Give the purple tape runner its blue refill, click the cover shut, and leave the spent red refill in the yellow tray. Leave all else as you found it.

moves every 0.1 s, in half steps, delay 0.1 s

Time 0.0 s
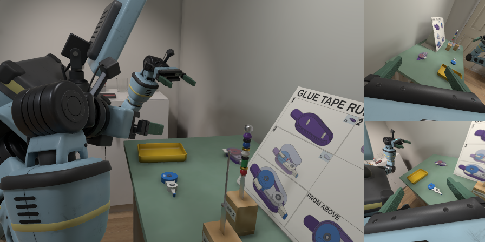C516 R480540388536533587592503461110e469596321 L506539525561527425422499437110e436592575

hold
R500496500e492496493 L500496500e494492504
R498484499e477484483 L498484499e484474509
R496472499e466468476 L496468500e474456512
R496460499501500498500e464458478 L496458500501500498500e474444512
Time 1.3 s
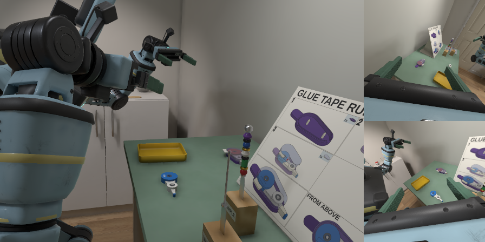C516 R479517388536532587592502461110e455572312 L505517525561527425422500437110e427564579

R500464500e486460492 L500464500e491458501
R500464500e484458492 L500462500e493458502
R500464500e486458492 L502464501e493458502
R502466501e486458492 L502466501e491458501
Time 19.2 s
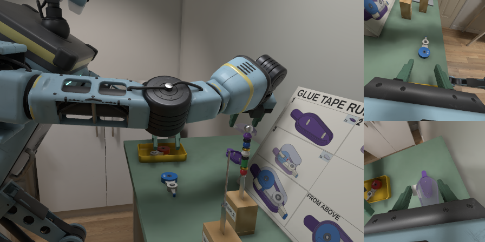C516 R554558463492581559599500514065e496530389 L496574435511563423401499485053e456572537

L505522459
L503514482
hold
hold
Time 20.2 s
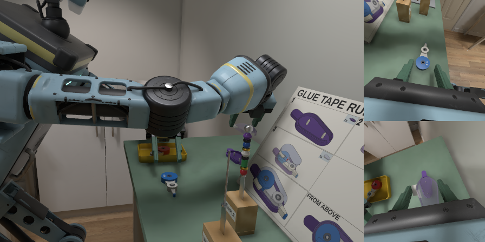C516 R554558463492581559599500514065e496530389 L497578426514563423402500482053e457574531

L508524467
L507522477
L502520488
L501518496500498500500
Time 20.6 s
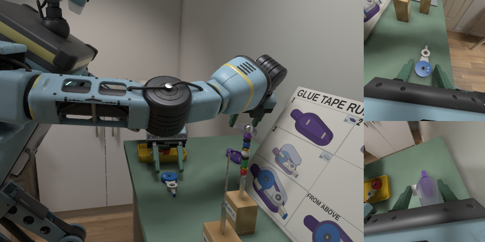C516 R554558463492581559599500514065e496530389 L499583421514563423402500482053e458576527

hold
hold
hold
L500500500500500500460
L500500500500500500460
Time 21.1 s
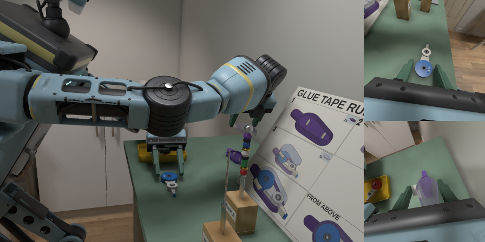C516 R554558463492580559599500514065e496530389 L499584420515563423402500481053e457576527

L500500500500500500460
L500502500500500500490
L501494503500500500490
L504480506500500500490
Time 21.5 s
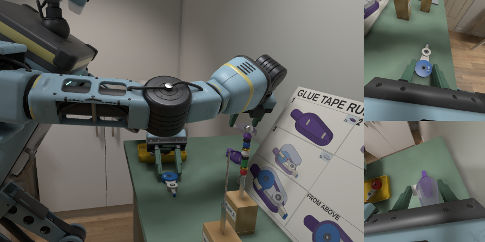C516 R554558463492580559599500514065e496530389 L499584420515563423402500481041e457576527

L515466516
L534462534
L550468553500502500500
L561476566
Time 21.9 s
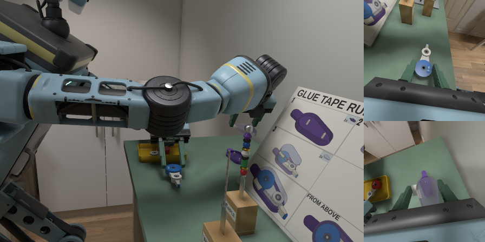C516 R554558463492580559599500514065e496530389 L505576427514563423402500482041e460571530

L566484570
L569490573500502500500
L569496573
L569498573
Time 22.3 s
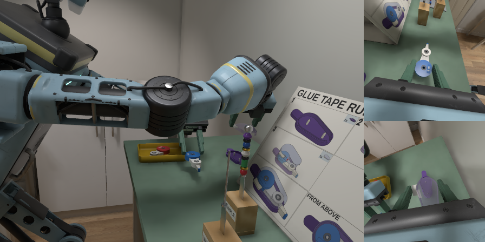C516 R554558463492580559599500514065e496530389 L518574441513563423401500483041e461566536

L567500572500500500500
L567502572
L567508570500502500500
L564512567
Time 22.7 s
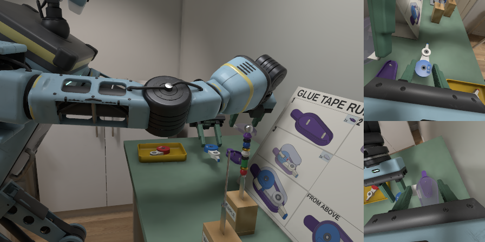C516 R554558463492581559599500514065e496530389 L533574456513562423401500484041e463561537

L552514556
L538516542
L523512524
L510506508
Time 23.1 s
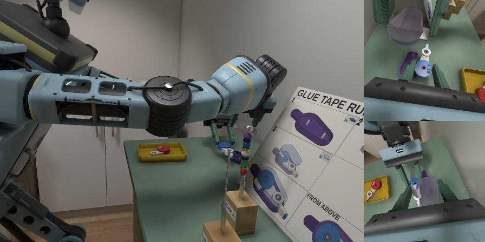C516 R554558463492581559599500514065e496530389 L543577467512562423401500484041e466558535

hold
hold
hold
hold
L516502502
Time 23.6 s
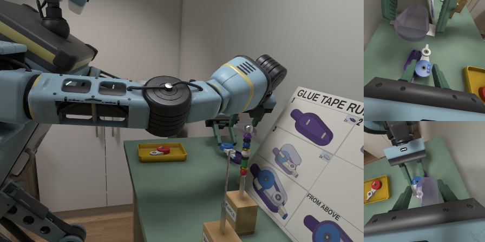C516 R554558463492580559599500514065e496530389 L544578468513562423401500484041e466558535

L532504501
L534504500
L528506500
L515506501503498499500
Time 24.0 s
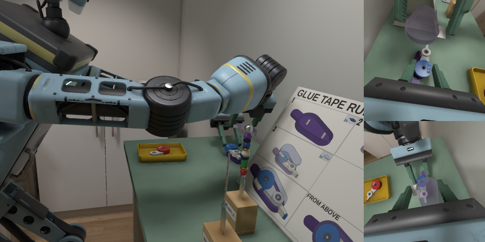C516 R554558463492581559599500514065e496530389 L550578468512562423401500484041e470555529

L506506502
L502506501
L501508498
L498512499
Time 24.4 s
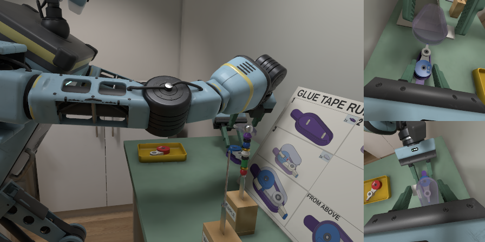C516 R554558463492580559599500514065e496530389 L552580468513563424401501483041e470555529

L498514499
L500514500
L500512500
L500508500
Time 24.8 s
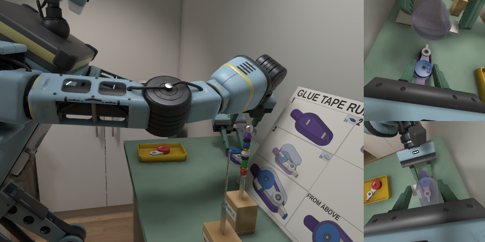C516 R554558463492580559599500514065e496530389 L551583468513563424401501483041e470556529

L500504500
hold
hold
hold
L500504500500500500512
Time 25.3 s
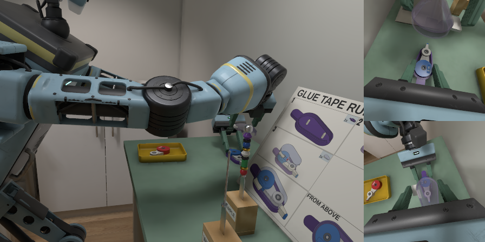C516 R554558463492580559599500514065e496530389 L551583468513563423401500483042e470556529

hold
hold
L500498500
L499490502
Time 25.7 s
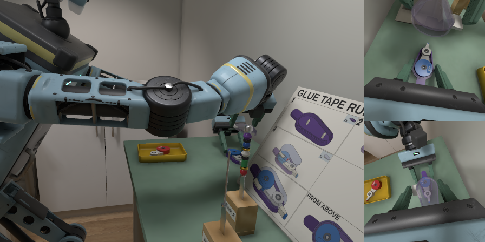C516 R554558463492580559599500514065e496530389 L551584468513563423401500483053e469556529

L499480504
R499506504 L497470514494496500500
R495516507 L492464533488492498500
R492534516 L487468546486490497500
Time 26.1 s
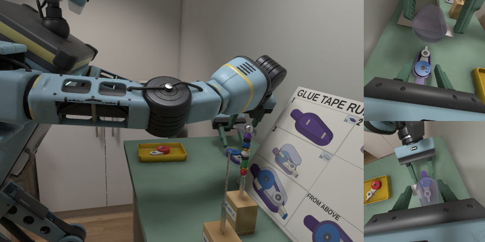C516 R554560463492580559599500514065e496531389 L550578471516560421402500480053e468557533

R490552526 L487474546486490497500
R487566529 L490484533490494498500
R488572527500502500500 L496492518494498500500
R490564522 L498498506
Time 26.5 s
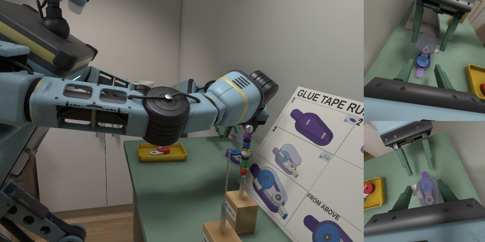C516 R551573469492581559599500514065e495538391 L548574479520553418403500476053e463559540

R494548517
R497528507
R499514502
hold
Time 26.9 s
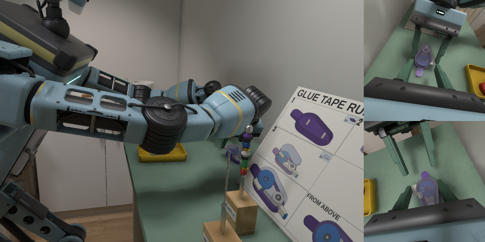C516 R551580471492580559599500513065e494542393 L548574479520553418403500476053e463559540

R500500500
hold
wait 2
R498502499500498500500 L500500500500498500460
R498504499 L500500500500498500460
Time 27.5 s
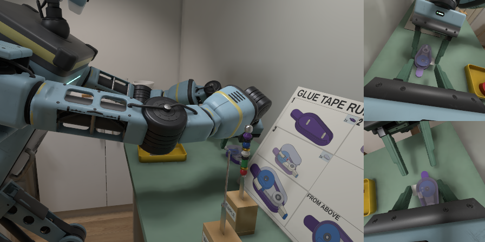C516 R550580471492580559599500514065e494542393 L548574479521553418403500475042e463559540

R498506499 L500500500500500500460
R500508500 L500500500500500500465
R501508498
R500508500
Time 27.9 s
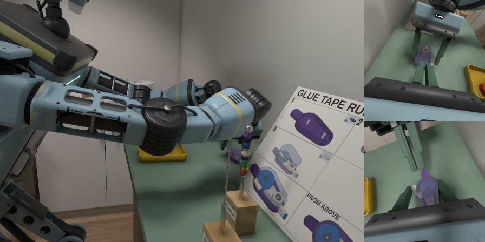C516 R550582471492580559599500514065e493543393 L548574479521553418403500475000e463559540

hold
hold
R500500500
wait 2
L504494482
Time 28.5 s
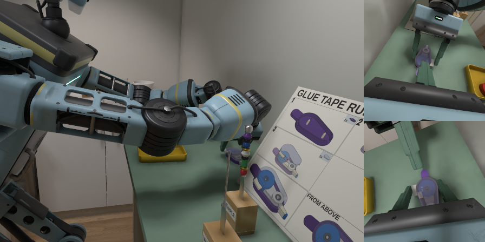C516 R550582471492580559599500514065e493543393 L548574479521553418403500475000e463559540

L510490463
L514494445
L516502440
L515516444
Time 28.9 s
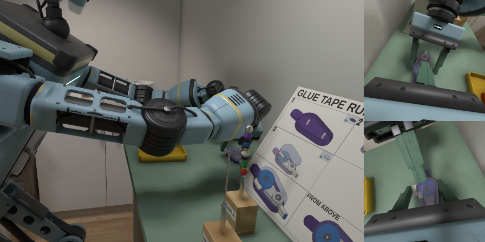C516 R550582471492580559599500514065e493543393 L551573467521553418403500475000e466558534

L513528456501498498500
L505534474
L502530490
L501526498
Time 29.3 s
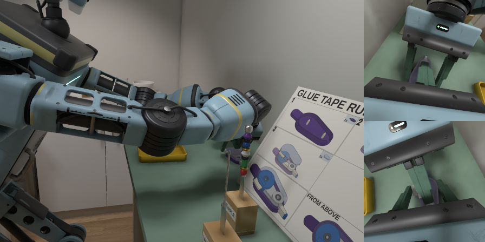C516 R550582471492580559599500514065e493543393 L552579462522553418403500475000e467560530

L500522500
L500522500
L499526502
L499534502
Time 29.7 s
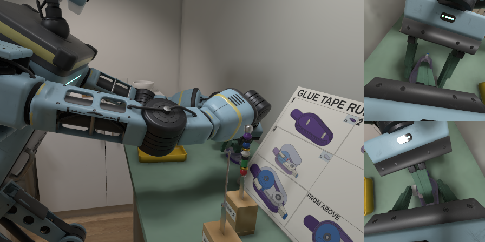C516 R550583471492581559599499514065e493543393 L553581462523551417403501474000e467561529

L497540501
L496540500
hold
L497540503
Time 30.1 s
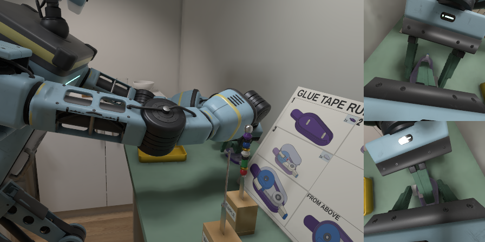C516 R550583471492581559599499514065e493543393 L553581462523550416403502474000e466562529

hold
L497538503
L497524503
L497506503
L497488501
R500494500 L497468501
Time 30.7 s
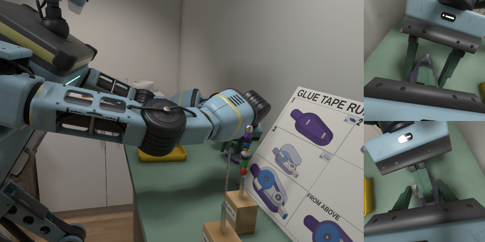C516 R550583471492581559599500514065e493543393 L553581462522552417403501474000e467561529

R500492500 L496452518
R500492500 L490456537
R500494500 L484474558
L483490568500502500500
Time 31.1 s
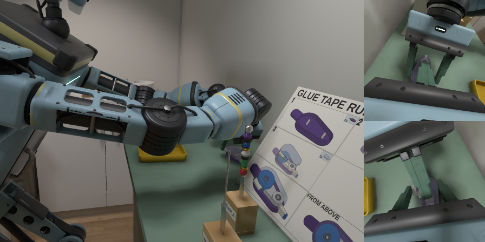C516 R550581471492580559599500514065e494542393 L551572470522553418403501474000e466558536

L484504558
L490510539
L495510519
R500500500
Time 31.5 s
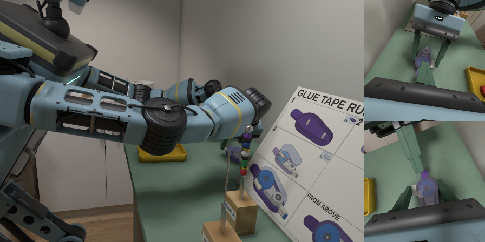C516 R550581471492580559599500514065e494542392 L548574479521553418403501475000e463559541

hold
hold
hold
R500504500
R500508500
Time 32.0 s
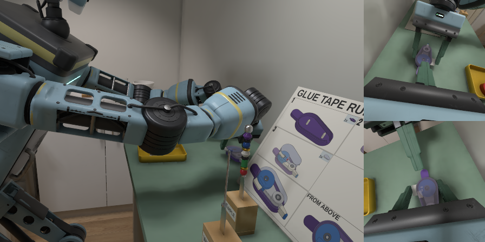C516 R550581471492580559599500514065e494542393 L548574479521553418403501475000e463559541

R500510500
R500510500
hold
hold
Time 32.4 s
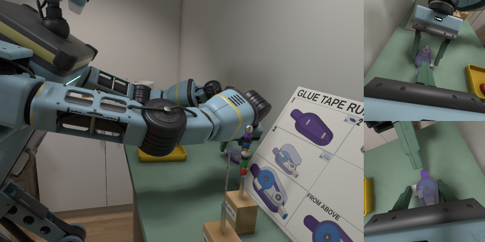C516 R550583471492580559599500514065e493543393 L548574479521553418403501475000e463559541

hold
R500502500500500500513 L500500500500500500540
hold
hold
hold
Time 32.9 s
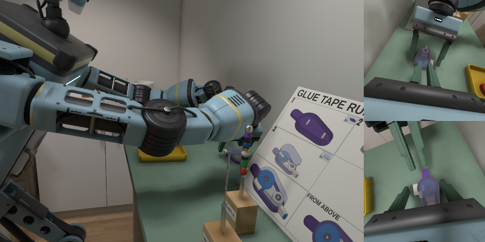C516 R550583471492580559599500514078e493543393 L548574479521553418403501475027e463559541

hold
hold
R500490500 L496494509
R500474500 L493480523
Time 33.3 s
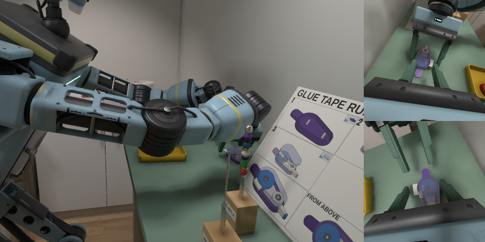C516 R550582471492580559599500514078e493543393 L548573479521553418403501475040e462559541

R502452494 L490468537
R503432486 L487462546499500502500e492492522
R504420478 L487466544e490492520
R505414474 L490474533
